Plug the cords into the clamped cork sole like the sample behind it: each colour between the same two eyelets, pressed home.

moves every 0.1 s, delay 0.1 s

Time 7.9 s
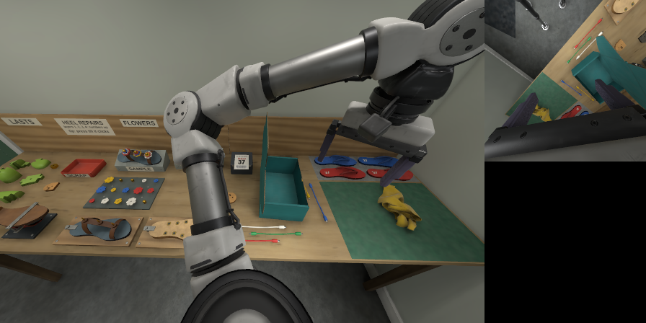C543 R556561306502600505418499557110e475540319

hold
hold
hold
hold
B499498502
B497494505
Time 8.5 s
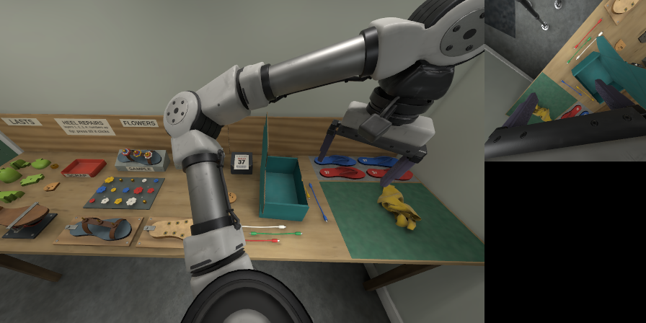C543 R556561306502600505418499557110e475540319

B495489510
B493484514
B490479519
B488474523
B487470526
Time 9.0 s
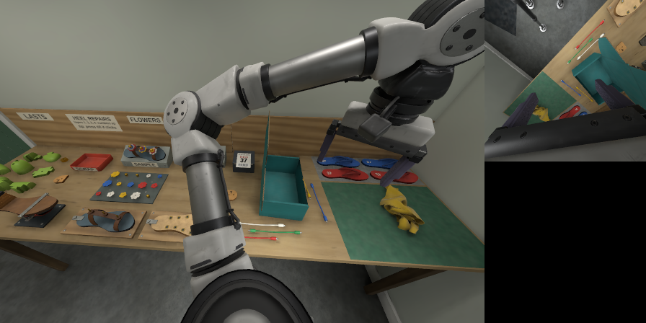C543 R556561306502600504418499557110e475540319

B486466529
B484463533
B482460536
B481457538
B481455539
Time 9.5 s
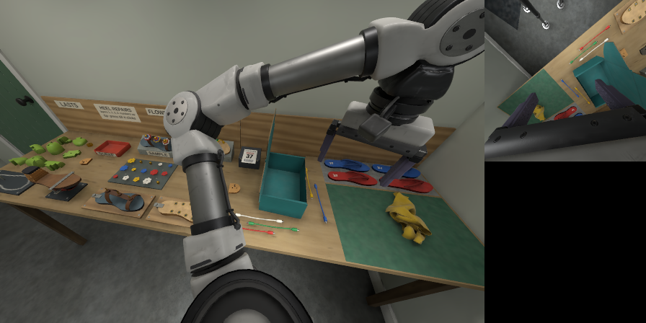C543 R556561306502600505418499557110e475540320

B481454540
B481454540
B481454541
B481454540
B481455539
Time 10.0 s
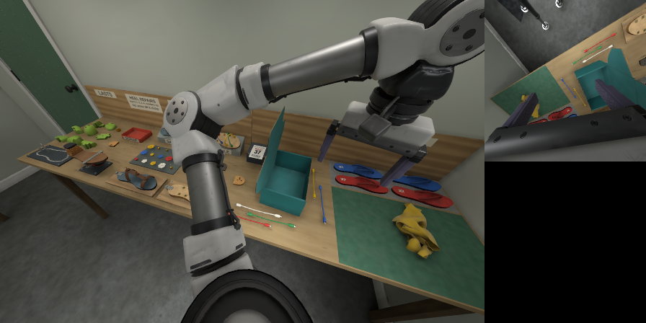C543 R556561306502600505418499557110e475540320

B481457538
B482460536
B484463533
B486466530
B487470527
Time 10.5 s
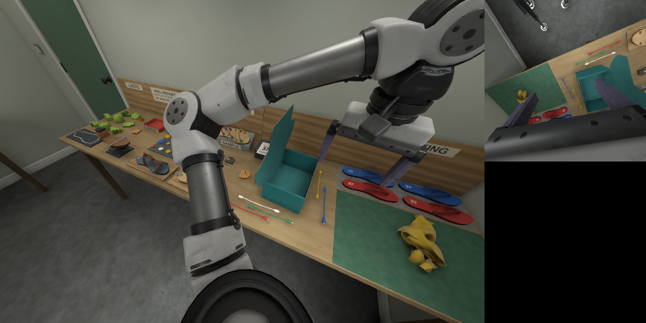C543 R556561306502600505418499557110e475540320

B488474523
B490478519
B493483515
B495488511
B497494506
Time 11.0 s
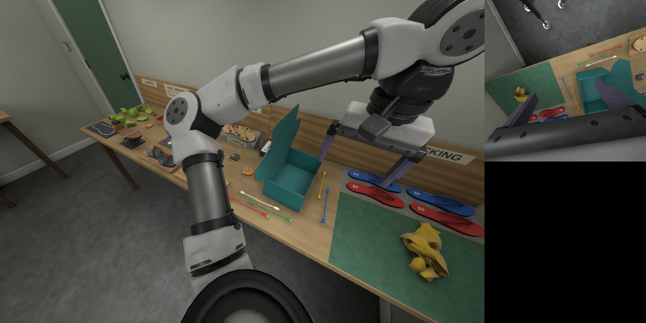C543 R556561306502600505418499557110e474540319

hold
hold
hold
hold
hold
hold
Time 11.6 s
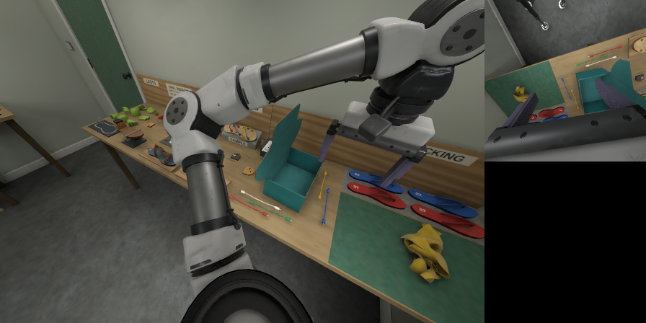C543 R556561306502600505418499557110e475540319

hold
R504506504500500500460
R510514509500500500460
R519525518501499500460
R527534525504498499460
R533540528508495498460
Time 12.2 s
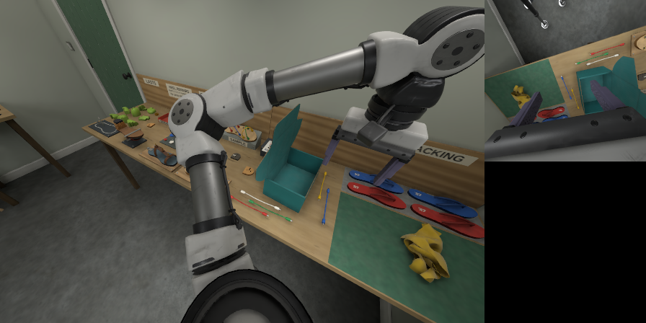C543 R560567310501600505418498557086e477542320

R535541529512491497460
R537538529516487496460e523502506
R538536528517485495461
R540535527517485495500
R541534527516485496500
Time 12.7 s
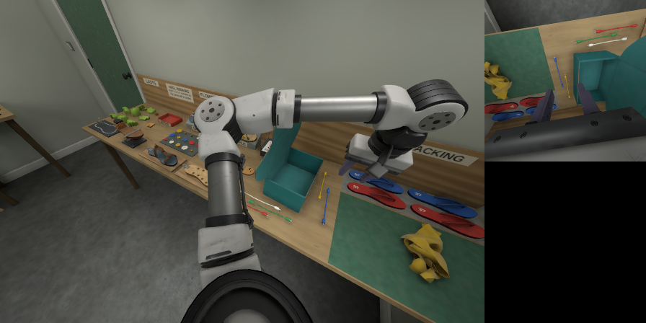C543 R578587324503597526409492540037e489544324

R541537527515487496500
R538540527515489495500
R533545526515492494500
R529548526516496493500
R525550527516499493500
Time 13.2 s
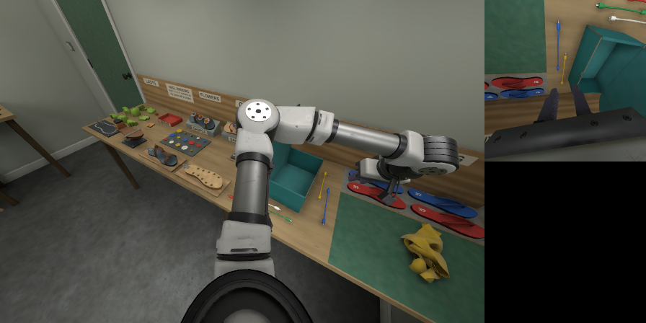C543 R597607338501586551402491517027e509547325

R522551528515501493500
R518551530513503493500
R514550534511503493500
R508547539508502494500
R503543541505501496500
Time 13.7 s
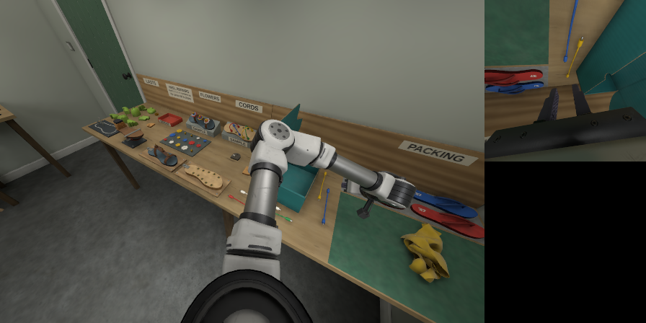C543 R607633354510571570401497517027e518561328

R499537535
R498530525501500499500
R498521513501500499500
R499513505
R500505501
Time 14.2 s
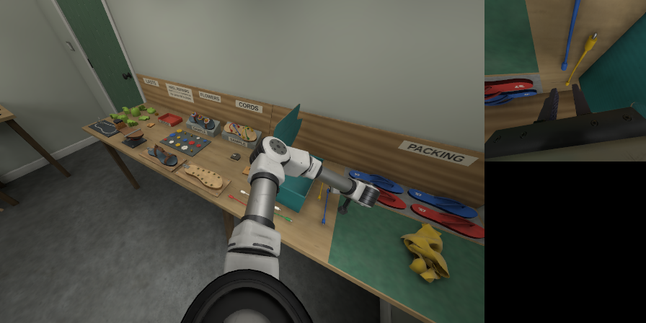C543 R607650369513567573402500517027e518574330

hold
hold
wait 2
R499509503
R497519506
R497527507
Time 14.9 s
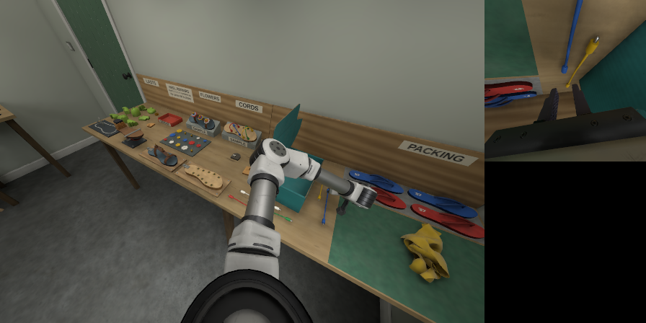C543 R607653370513567573402500518027e518575330

R498528505e505515499
R499521502
R499512500
R499505501
hold
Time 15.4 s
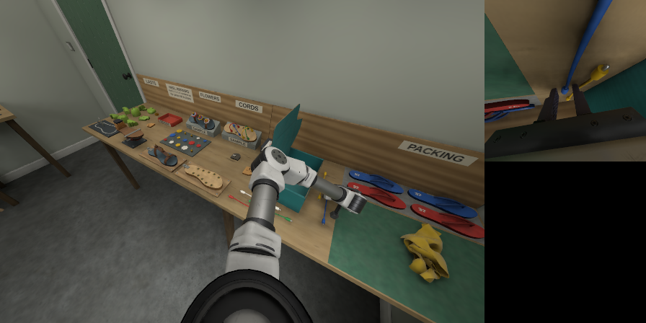C543 R606664372513566574402500518027e519582330

hold
hold
hold
R500503501499500500473
hold
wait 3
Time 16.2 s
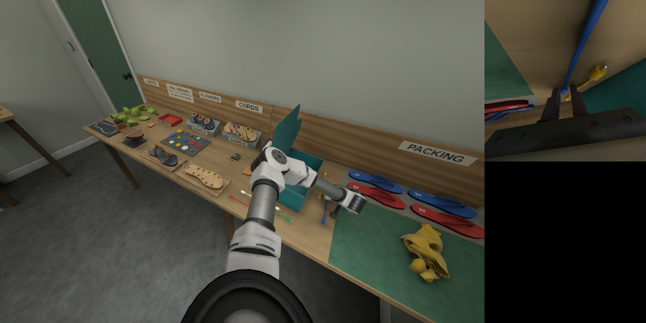C543 R606664372512567574401499517013e520582330

R501503500
R501497499
R500487497
R498469496499499498500
R496452494497498497500
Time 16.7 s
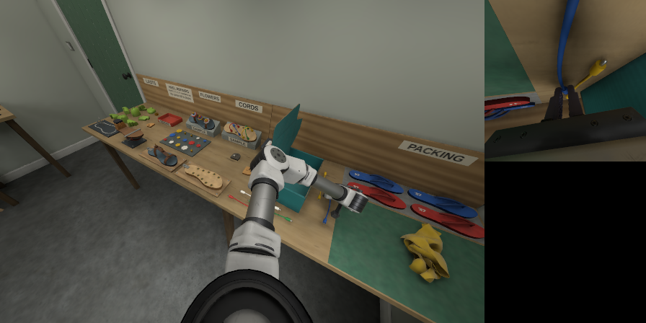C543 R606660371513567573402500518011e519581330

R493442493494498494500e474465502
R490439492490497490500e465465501
R485441491487494485500e458469499
R481444489484492482500e452479498
R476450486482490481500e447486496
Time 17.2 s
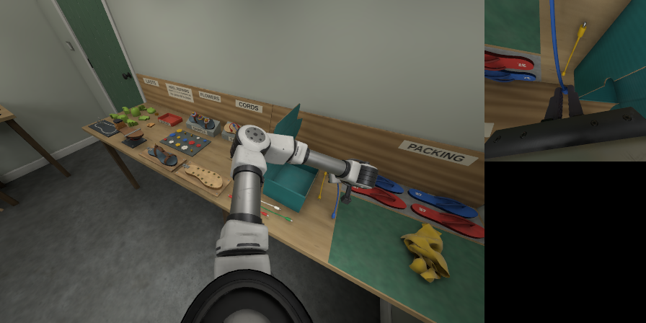C543 R601631367521574564402520509011e504565331

R470456484480488480500
R465464482479485480500
R460470480479483480500
R456476478479482482500
R452482476480482484500
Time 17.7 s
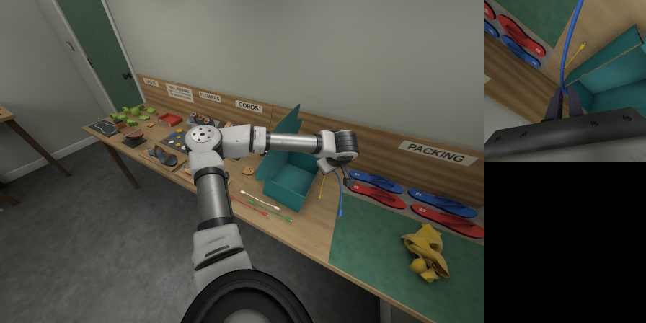C543 R584611357537582544417550474011e476562327

R449487475481483486500
R446492474481483488500
R444495474482484489500
R443498474482485491500
R442501475483486492500
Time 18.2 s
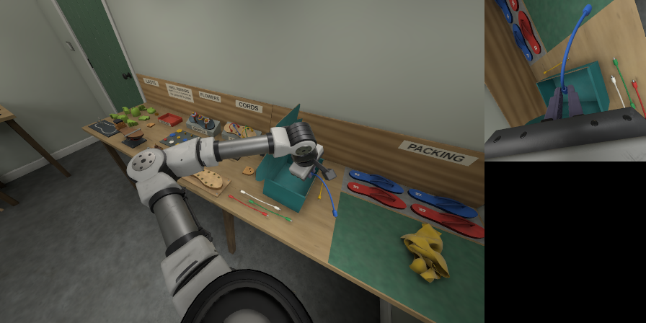C543 R557605344545584529443553437011e446571313

R441504477484487494500
R439506479485487495500
R438507482486487495500
R437507488488486495500
R436507495489485496500
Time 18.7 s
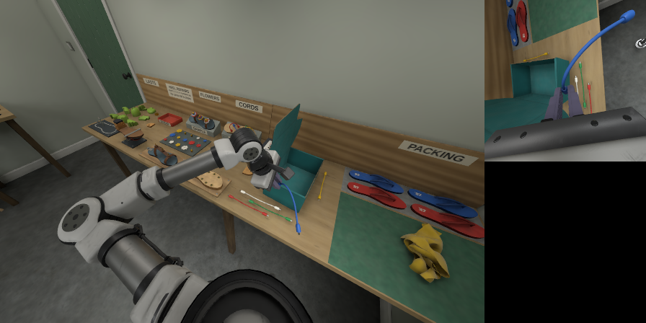C543 R526608333549585519466539414011e422582286

R436506503490483496500
R437505512492481496500e487515452
R439503521493480496500e493511465
R442502529493479496500
R446501536494479495500
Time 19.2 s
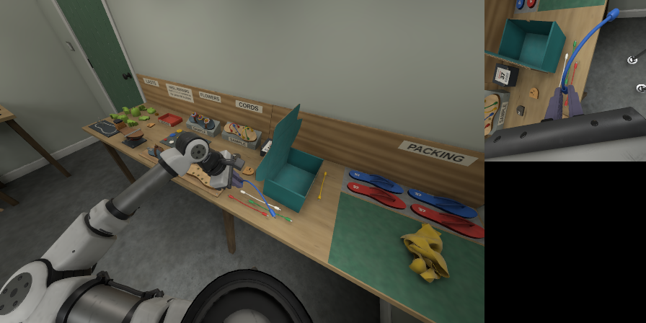C543 R494610338550584522498526404011e412591260

R448501541495480495500
R451501544495481494500
R454503547495481493500
R456506549495482493500
R458509550496482492500
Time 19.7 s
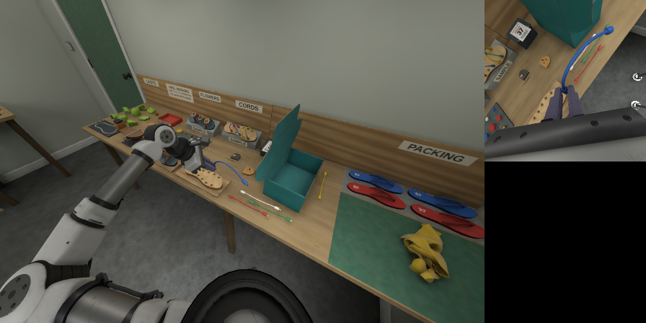C543 R468611360550581531534514407011e412590259

R460515551496483492500e508509526
R463521551497485493500
R466529550498487494500
R469536549499489495500
R474542546499492496500
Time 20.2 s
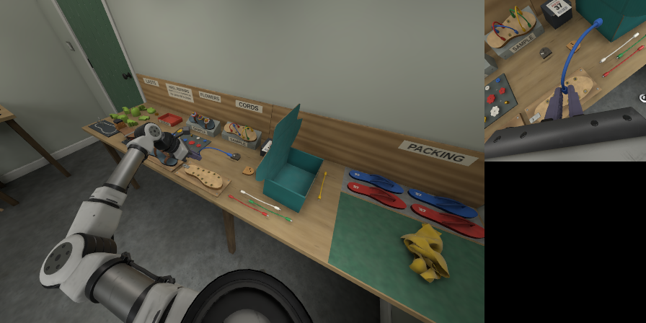C543 R448621385552576539558503418011e416594272

R478546542500494497500
R484546534
R489542524500498500500
R495532515
R499521507
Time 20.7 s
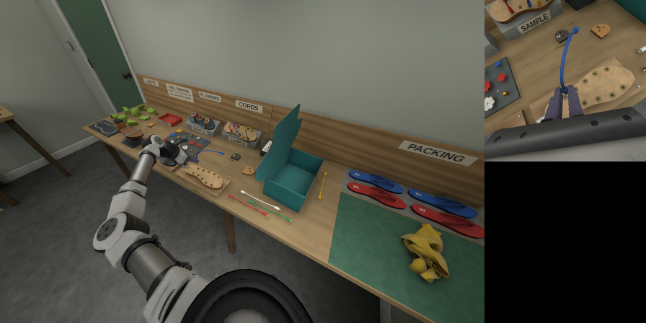C543 R438643401552575542564499423011e426601288

R500510502
hold
hold
hold
hold
